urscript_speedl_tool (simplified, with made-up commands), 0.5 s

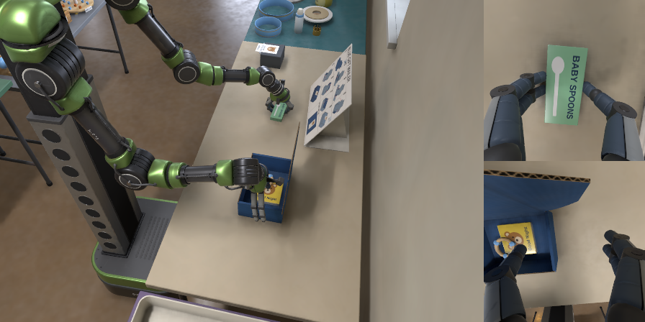R 63 1072 753, 19 98 -7, -23 -2 -97, 120, tips 0 -69 146, 12 68 147, -12 68 147. L 163 1224 1383, 4 96 27, 95 4 -30, 51, tips 0 35 145, 12 -34 147, -12 -34 146. Base. Camera 1243, -1 75 66, 100 1 0

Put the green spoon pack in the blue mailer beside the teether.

right: speedl(in_tool([0.000, 0.000, 0.000, 0.00, 0.00, 0.00]), a=5)
right: rq_move(14)
right: set_thumb([0.000, 0.000, 0.000])
right: set_index([0.000, 0.000, 0.000])
right: set_middle([0.000, 0.000, 0.000])
left: speedl(in_tool([0.012, -0.002, -0.040, 0.00, 0.00, 0.00]), a=5)
left: rq_move(185)
left: set_thumb([0.000, -0.007, -0.001])
left: set_index([0.000, 0.007, -0.002])
left: set_middle([0.000, 0.006, 0.000])
set_base([0.000, 0.000, 0.000])
